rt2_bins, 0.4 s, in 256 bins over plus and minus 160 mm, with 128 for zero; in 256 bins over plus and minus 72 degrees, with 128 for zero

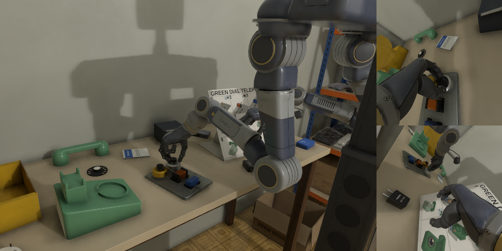R 330 -41 113, 30 20 -93, 36 88 30, 63, tips 14 7 125, 24 85 125, 6 86 126, -9 40 66, -21 39 59. L 399 274 54, -1 0 -100, -75 -66 1, 27, tips 15 -25 125, 24 -68 125, 6 -68 125, -10 -41 62, -22 -40 56. Base. Camera -301 748 489, 75 -57 -34, -59 -81 5

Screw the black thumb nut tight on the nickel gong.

0 128 128 128 128 128 128 87 128 128 128 128 128 128 128 128 128 128 128 128 128 128 128 128 128 128 129 128 184 209 128 123 128 128 131 128 128 132 129 128 128 131 129 129 130 128 128 128
